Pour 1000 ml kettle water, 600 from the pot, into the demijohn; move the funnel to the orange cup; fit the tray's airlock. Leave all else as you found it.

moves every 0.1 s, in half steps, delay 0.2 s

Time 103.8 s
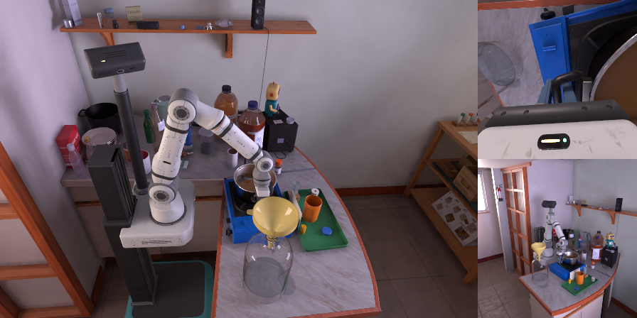C539 R533744468502598479493521598019e459629481

hold
R500500500500500500480
hold
hold
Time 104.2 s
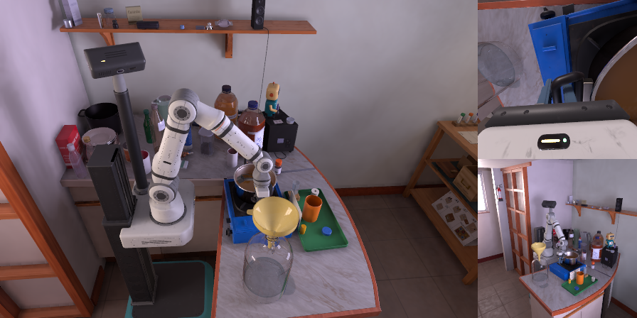C539 R533745467502598479493521598019e459629481

hold
hold
hold
hold
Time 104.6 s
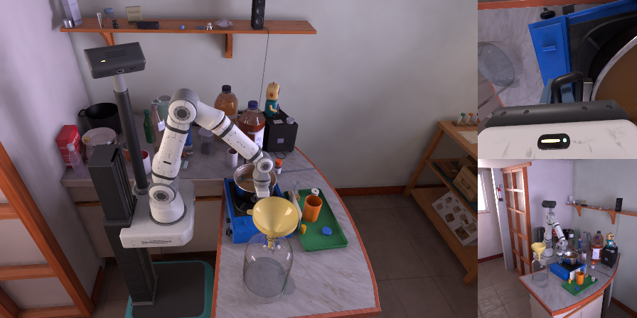C539 R533745468502598479493521598014e459629481

hold
R499500503509500500500
R499500507520500500500
R500498509525500502500
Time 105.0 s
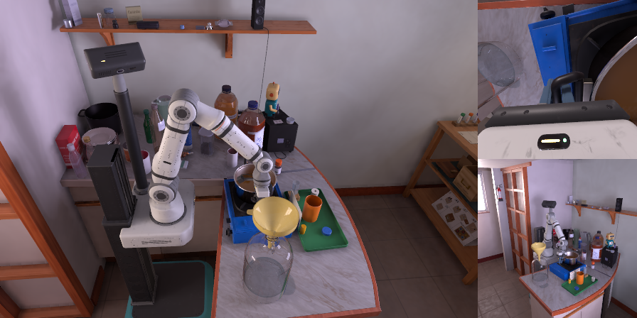C539 R533745468502598481493519598014e459629481

R500498509527500501500
R500496511527500501500
R498496512527502501500
R498496512527500501500
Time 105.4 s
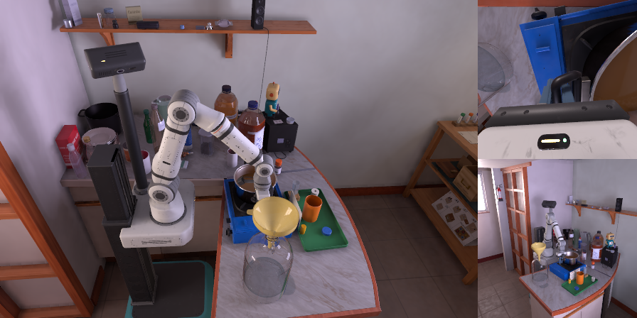C539 R533745470501600498493502600014e459629478

R500494509527500501500
R500488509525500502500
R498478512525502502500
R498462512527502501500
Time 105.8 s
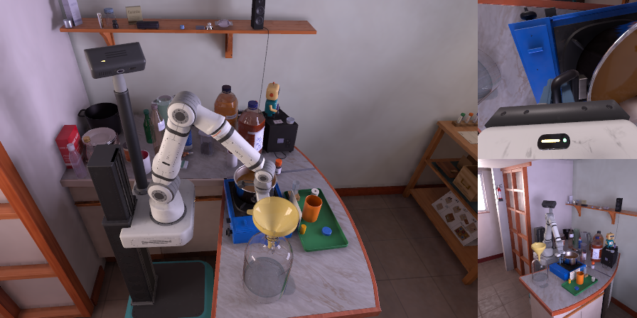C539 R533745471500599512493488599014e460630476

R497450508525502502500
R497448503519500503500
R499446503516500502500
R499460503
